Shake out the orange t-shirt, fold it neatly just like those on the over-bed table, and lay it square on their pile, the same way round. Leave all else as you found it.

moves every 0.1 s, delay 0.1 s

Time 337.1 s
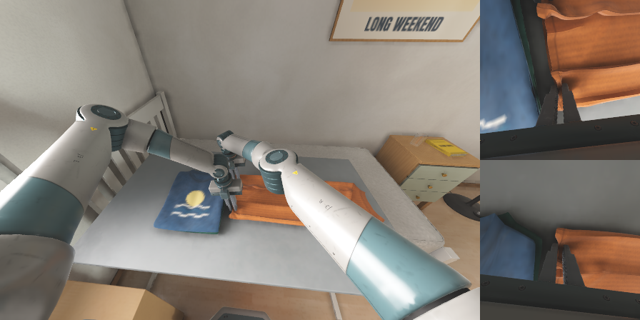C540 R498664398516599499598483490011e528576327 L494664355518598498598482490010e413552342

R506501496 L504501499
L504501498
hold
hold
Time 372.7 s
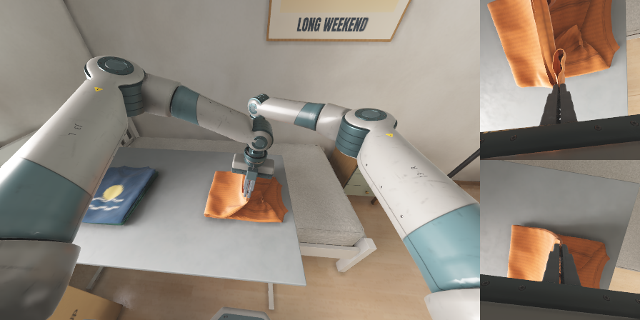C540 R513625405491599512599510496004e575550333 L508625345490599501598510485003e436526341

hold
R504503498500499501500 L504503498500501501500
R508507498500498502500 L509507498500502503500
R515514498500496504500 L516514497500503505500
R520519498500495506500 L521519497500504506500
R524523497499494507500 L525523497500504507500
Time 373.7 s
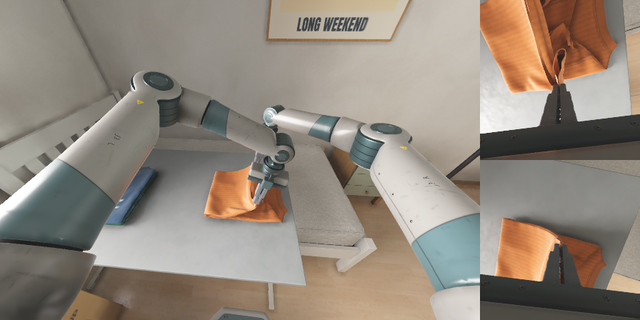C540 R525638404478597509598521505004e589560330 L520638344477597501595522478003e456535343

R525526497500496506500e519522493 L525526497500504506500
R524527497500496506500e517521493 L525526497500504505500
R524526497500497505500 L524526497501503505500
R521523497500497504500 L520523497501503504500e535520492
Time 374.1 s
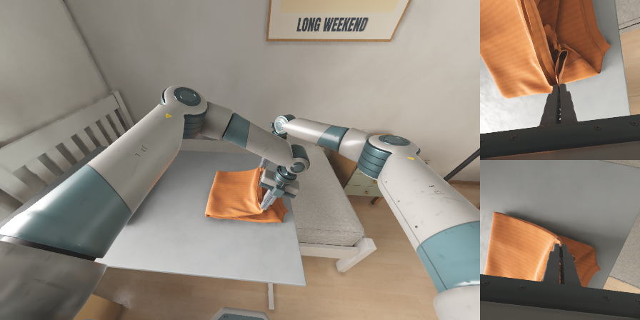C540 R532646403472596507596527509004e595566327 L527645343472596502593528475003e469543341

R516517497500498503500 L516518498501502503500
R509510498 L509511498
R504505498500499501500
hold
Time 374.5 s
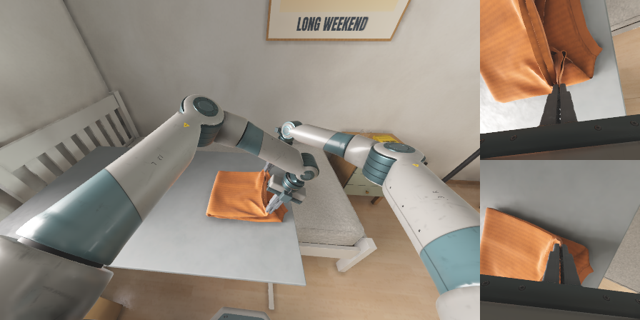C540 R536650403470595507595530510004e598570325 L531650343469595503591530473003e476546339

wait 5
R499498499
hold
R501500499 L501501499
R504503499499501500500 L504503499499501501500
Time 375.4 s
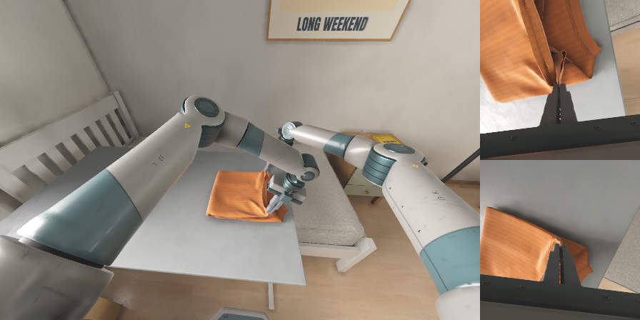C540 R536650403470595506595530511004e598570325 L531650343469595503591530473003e476546339

R508508499499501501500 L509508498
R512512499 L513512497499502501500
R514516499499500502500 L516516496500502501500e518522494
R514517499499500502500e498512499 L517517496e516530494
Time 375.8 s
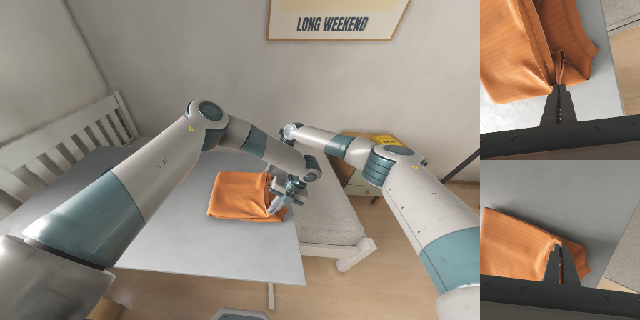C540 R540653403469595506595531510004e599572325 L535653342468595502591531472003e481550338

R514518499498500502500e496514498 L516518496501501501500e516532492
R514518499 L516518496501500501500
R512517499 L514517496501500501500
R510514499499500501500 L512514496e513523493
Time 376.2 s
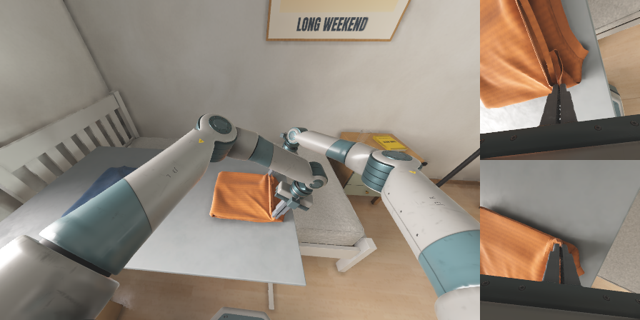C540 R544659403467594504594533509004e599577324 L539659342467594503590532471003e486559336

R506508499 L507510497500500501500
R503505499
hold
hold
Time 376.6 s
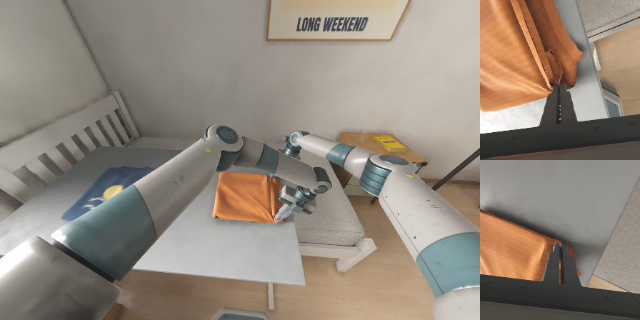C540 R546662403466594503594534509004e599578324 L542662341466594503590534471003e488563335

L500499499
hold
hold
hold
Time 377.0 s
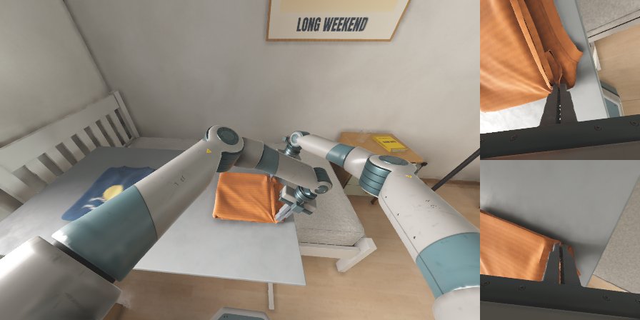C540 R546662403466594503594534509004e599578324 L542662341466594503590534471003e488563335

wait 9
R500499499500500500510 L500499499500500500510
R501498498500501500513 L501498499500500500514
R502497498500502500500 L501497499
R502496498500502500509 L501497499500500500509
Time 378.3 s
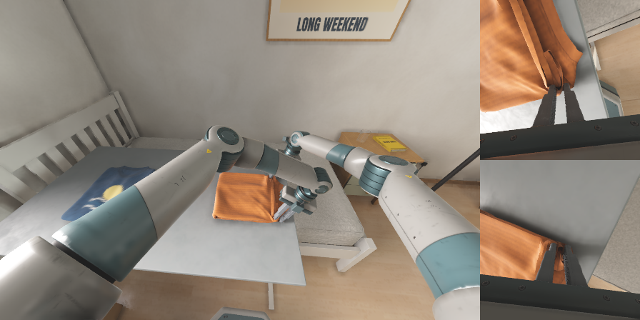C540 R546662403466594503594534508017e599578323 L542662341466594503590534471017e488563334

R502496499499502499500 L501497499
R502496499499502499500 L502497499
hold
R501497498500501500503 L501498499500500499503
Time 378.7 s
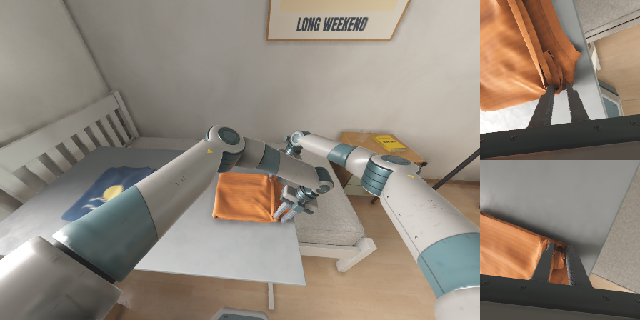C540 R547661403466594503594534506026e600578323 L543661341466594503590534471026e489562334

R503496498 L502496499
R505494498500501499507 L504494499501500498507
R507490498499501497500 L506490499500500496500
R508486497499502494505 L508486498500500494505
